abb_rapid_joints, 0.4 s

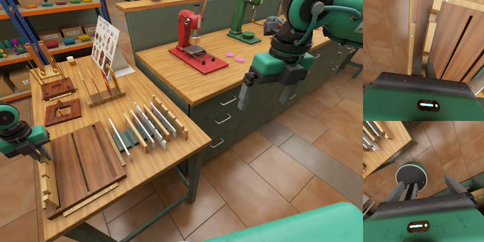R joints 134 65 -108 127 -63 97 -119, 404 -295 307, 0 0 -100, 0 -100 0, 110. L joints 88 66 -96 105 89 -82 61, 541 385 65, -4 -3 -100, 37 -93 1, 12. Torso joints 577. Base. Camera 133 -18 570, 68 -15 -72, -22 -98 0
T_ROB_R: MoveAbsJ [133.5,65.4,-107.6,127.2,-62.6,97.3,-119.2], vmax, fine, tool0;
T_ROB_R: g_MoveTo 110.0;
T_ROB_L: MoveAbsJ [87.5,66.1,-96.3,105.1,89.4,-82.5,60.9], vmax, fine, tool0;
T_ROB_L: g_MoveTo 11.7;
Set_torso [577.5];
Set_base [0.0,0.0,0.0];

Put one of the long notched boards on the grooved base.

T_ROB_L: MoveAbsJ [87.0,66.3,-96.7,106.6,86.6,-81.3,62.7], vmax, fine, tool0;
T_ROB_L: g_MoveTo 0.0;
Set_base [-0.1,0.1,0.0];
